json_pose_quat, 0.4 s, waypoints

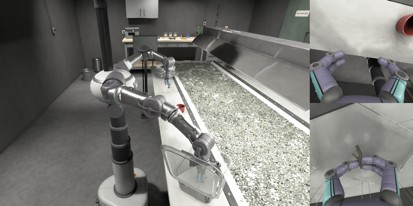R 376 -468 918, 3 -2 -100, -19 -98 2, 4, tips 0 -9 84, 8 6 85, -8 6 85. L 332 204 1035, 0 0 -100, 9 -100 0, 55, tips 0 34 87, 8 -33 88, -8 -32 88. Camera 172 -917 1492, 6 88 -46, 100 -6 1
{"right": {"position": [0.376, -0.468, 0.918], "rotation": [0.010, 0.995, -0.096, 0.016], "gripper": 0.004, "thumb": [0.000, -0.009, 0.084], "index": [0.008, 0.006, 0.085], "middle": [-0.008, 0.006, 0.085]}, "left": {"position": [0.332, 0.204, 1.035], "rotation": [0.000, -0.999, -0.046, 0.001], "gripper": 0.055, "thumb": [0.000, 0.034, 0.087], "index": [0.008, -0.033, 0.088], "middle": [-0.008, -0.032, 0.088]}}

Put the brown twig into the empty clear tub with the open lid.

{"right": {"position": [0.377, -0.468, 0.929], "rotation": [0.009, 0.995, -0.096, 0.012], "gripper": 0.012, "thumb": [0.000, -0.014, 0.084], "index": [0.008, 0.012, 0.085], "middle": [-0.008, 0.012, 0.085]}, "left": {"position": [0.333, 0.204, 1.036], "rotation": [0.000, -0.999, -0.045, -0.001], "thumb": [0.000, 0.034, 0.088]}}
